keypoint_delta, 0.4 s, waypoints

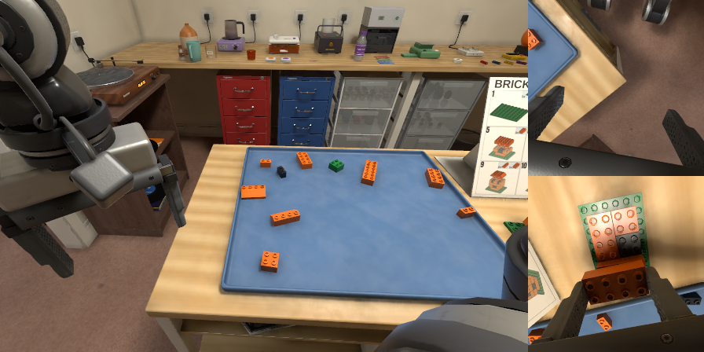R 602 333 330, 0 100 0, -10 0 -99, 62. L -158 227 171, 0 100 0, -84 0 -55, 110. Base. Camera 1224, 0 62 78, 100 0 0

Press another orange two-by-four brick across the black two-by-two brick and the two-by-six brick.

R523514490503500490501500510 L500500500 B500500500
